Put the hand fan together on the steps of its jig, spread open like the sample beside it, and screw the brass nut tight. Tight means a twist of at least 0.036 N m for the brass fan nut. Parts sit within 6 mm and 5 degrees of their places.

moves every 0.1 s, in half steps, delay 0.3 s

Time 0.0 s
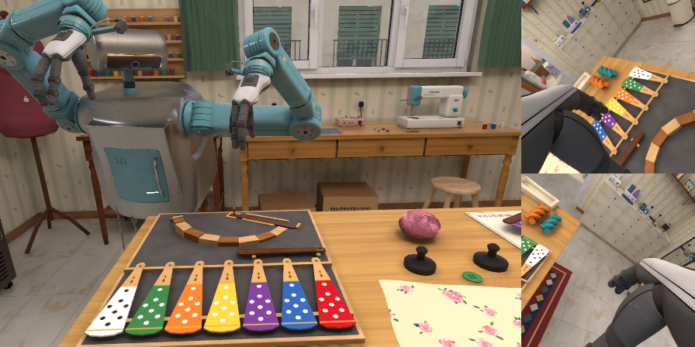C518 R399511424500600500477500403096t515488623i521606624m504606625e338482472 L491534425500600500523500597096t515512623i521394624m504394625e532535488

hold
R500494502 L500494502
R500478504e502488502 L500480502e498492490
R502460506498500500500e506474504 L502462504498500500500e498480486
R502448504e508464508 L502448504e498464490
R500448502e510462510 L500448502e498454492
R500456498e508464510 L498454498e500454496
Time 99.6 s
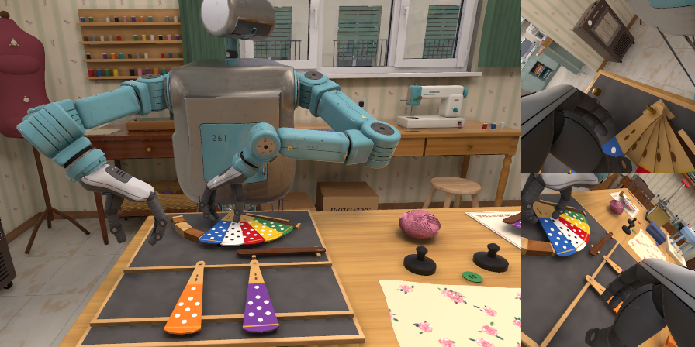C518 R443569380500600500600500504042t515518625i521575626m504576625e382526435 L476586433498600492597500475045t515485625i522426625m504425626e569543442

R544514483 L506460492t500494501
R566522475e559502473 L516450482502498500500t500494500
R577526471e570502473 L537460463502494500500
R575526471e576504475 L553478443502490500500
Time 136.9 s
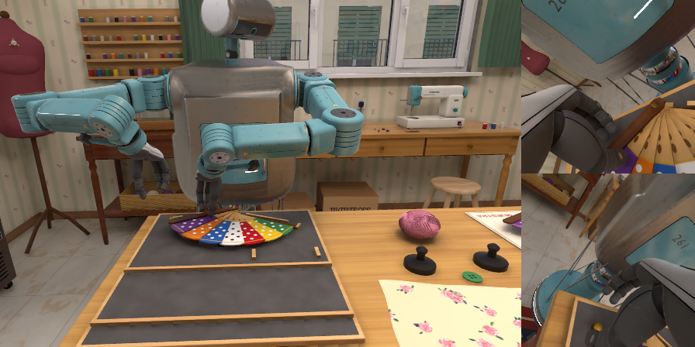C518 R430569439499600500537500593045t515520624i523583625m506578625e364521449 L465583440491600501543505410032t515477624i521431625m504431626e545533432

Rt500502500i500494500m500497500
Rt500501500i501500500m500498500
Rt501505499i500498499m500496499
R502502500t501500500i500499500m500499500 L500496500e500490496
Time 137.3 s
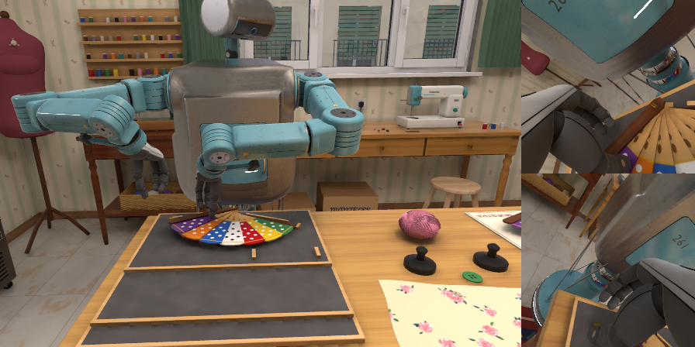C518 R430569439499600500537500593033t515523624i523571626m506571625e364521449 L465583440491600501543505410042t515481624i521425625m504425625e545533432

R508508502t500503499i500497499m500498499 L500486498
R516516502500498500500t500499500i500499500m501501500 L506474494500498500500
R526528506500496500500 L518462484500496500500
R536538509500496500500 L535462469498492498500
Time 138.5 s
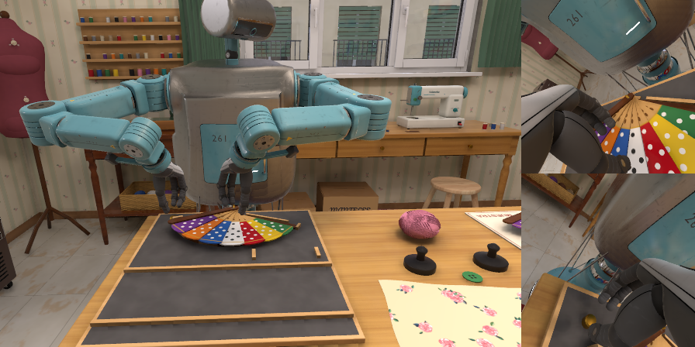C518 R441581442499600500533500594028t515525624i524568625m507569625e372528442 L488573419495600500557503418042t515482624i521425625m504425625e561525434

L575490431500484496500e516486504
L573492433498486496500
L565492439498488496500
L553494451500490496500
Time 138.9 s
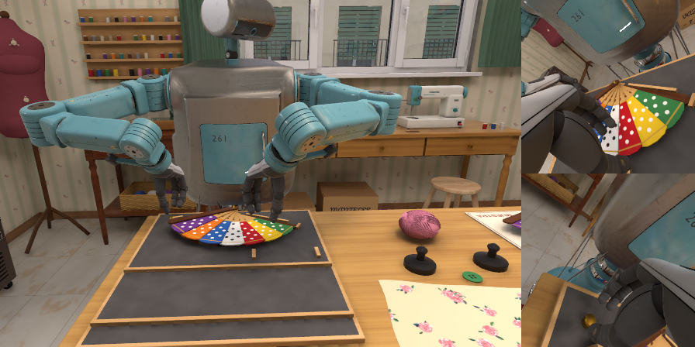C518 R441581442499600500533500594028t515525624i524568625m507569625e372528442 L505571404497600500566502425042t515482624i521425625m504425625e566522435

L537496467500492496500
L522498480
L510498490498498498500
hold
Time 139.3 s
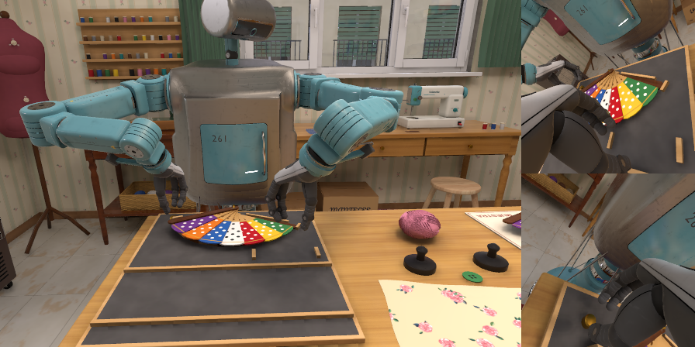C518 R441581442499600500533500594028t515525624i524568625m507569625e372528442 L516569394499600500572501430042t515482624i521425625m504425625e566521435

L498500500
hold
hold
R500506500
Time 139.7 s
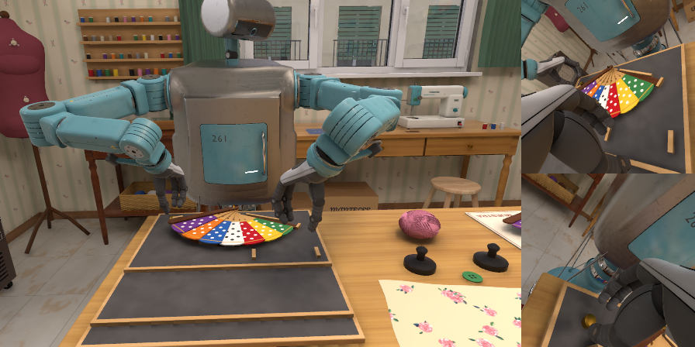C518 R441581442499600500533500594028t515525624i524568625m507569625e372528442 L518569392500600499572499431042t515482624i521425625m504425625e565520435

R500514500
R500524500500498498500
R500528500
R500524500
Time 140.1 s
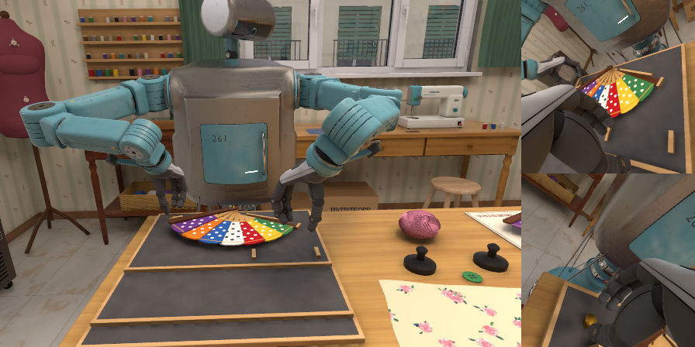C518 R441583442499600500533500594028t515525624i524568625m507569625e372528442 L518569392500600499572499431042t515482624i521425625m504425625e565520435

R500518500
R500510500
hold
hold
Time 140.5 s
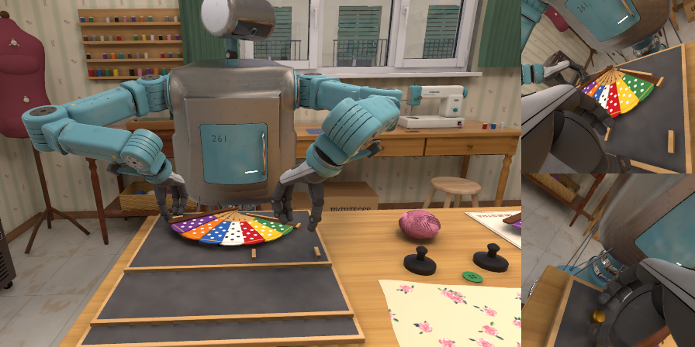C518 R441588442500600500532500595028t515525624i524568625m507569625e372531443 L518569392500600499572499431042t515482624i521425625m504425625e565520435

Rt500501500i500498500m500498500
Rt500503500i500496500m500496500
hold
Rt500503500i500496500m500496500
Rt500503500i500496500m500496500
Ri500496500m500496500
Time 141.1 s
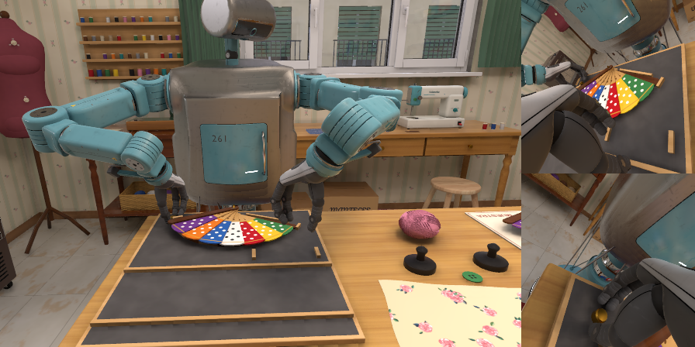C518 R441588442500600500532500595024t515527624i524566625m507566625e372531443 L518569392500600499572499431042t515482624i521425625m504425625e565520435

Rt500503500i500496500m500496500
Rt500503500i500496500m500496500
Ri500496500m500496500
Rt500499500i499500500m499500500
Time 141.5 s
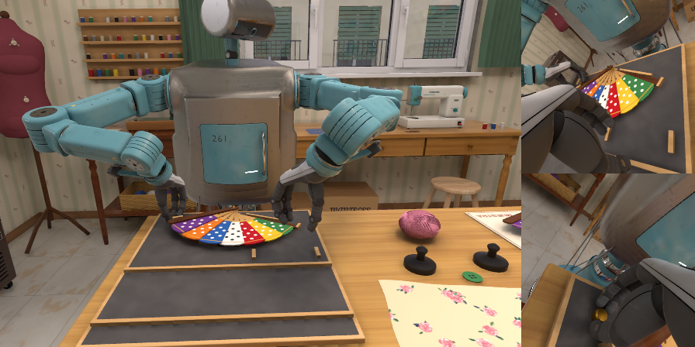C518 R441588442500600500532500595016t515530624i524561625m507562625e372531443 L518569392500600499572499431042t515482624i521425625m504425625e565520435

Rt500504499i500499499m499499499
Rt500508498i499498499m499497499
Rt501511497i500496498m500496498
Rt501509498i499496499
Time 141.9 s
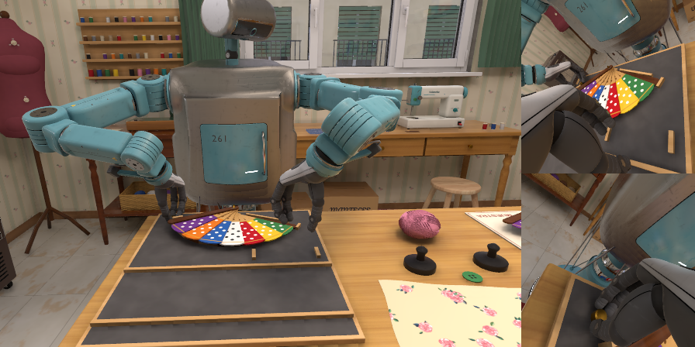C518 R441588442500600500532500595015t515530624i523559625m506560625e372531443 L518569393500600499572499431042t515482624i521425625m504425625e565520435

Ri499495499m500495498
hold
Rt500508498
hold
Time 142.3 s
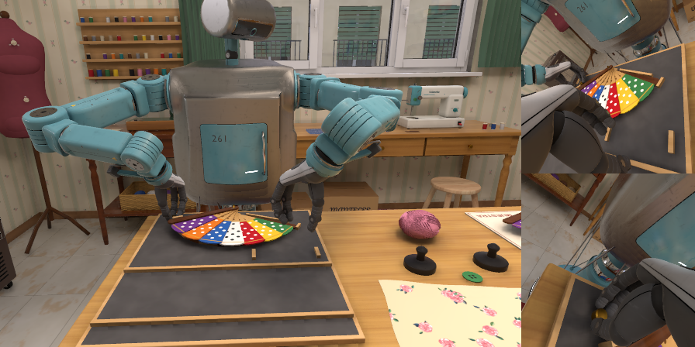C518 R441588442500600500532500595012t516532624i524559625m506559625e372531443 L518569393500600499572499431042t515482624i521425625m504425625e565520435

hold
Rm500496498
hold
hold
Rt500509497
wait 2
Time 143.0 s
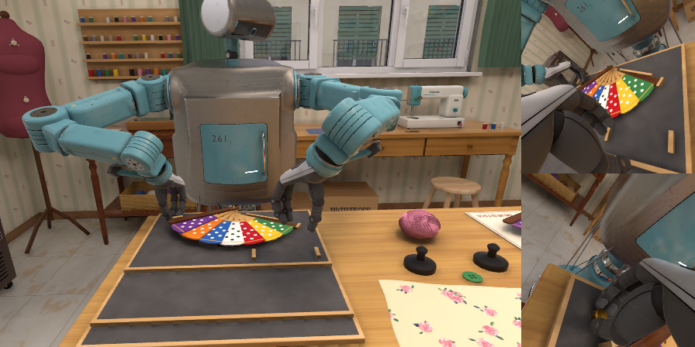C518 R441588442500600500532500595012t516532624i524559625m506559625e372531443 L518569393500600499572499431042t515482624i521425625m504425625e565520435

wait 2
R500488500
R500476500
R500466500
R500466500
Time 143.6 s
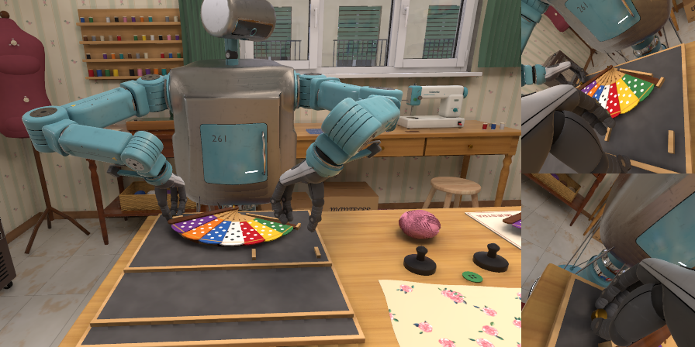C518 R441588442500600500532500595011t515533624i524559625m506559625e372531443 L518569393500600499572499431042t515482624i521425625m504425625e565520435

R500478500
hold
hold
hold
